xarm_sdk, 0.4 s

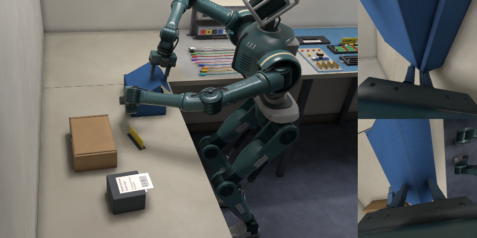R 490 -24 146, 15 0 -99, -99 -4 -15, 53. L 628 35 59, 3 -76 -65, -2 65 -76, 12. Base. Camera 792 1583 1105, -20 -79 -58, -98 19 8
right.set_servo_cartesian([489.7, -23.6, 146.3, -171.2, -0.2, -87.8])
right.set_gripper_position(406)
left.set_servo_cartesian([628.3, 35.0, 59.1, -130.3, 0.1, -178.1])
left.set_gripper_position(93)
base.move(0.0, 0.0, 0.0)

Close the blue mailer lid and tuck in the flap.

right.set_servo_cartesian([491.0, -23.4, 134.3, -156.7, -0.2, -88.2])
right.set_gripper_position(333)
left.set_servo_cartesian([613.9, 30.4, 55.9, -130.1, 0.1, -178.3])
left.set_gripper_position(94)
